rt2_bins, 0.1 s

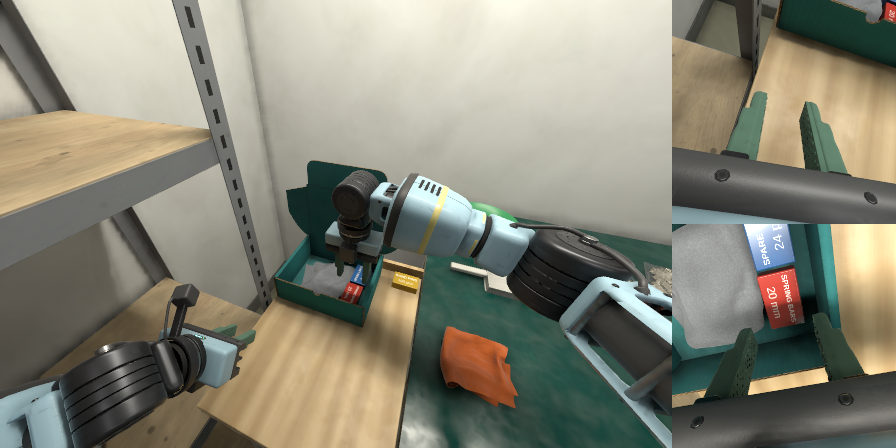R 596 -103 101, 0 -1 -100, -51 -86 1, 49. L 480 129 101, 65 -30 -70, -42 -91 0, 30. Base. Head -8 36. Camera 217 -12 525, 80 -11 -59, -14 -99 0

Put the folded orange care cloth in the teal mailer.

0 124 124 129 128 128 128 141 128 128 128 128 128 128 186 128 128 128 128 128
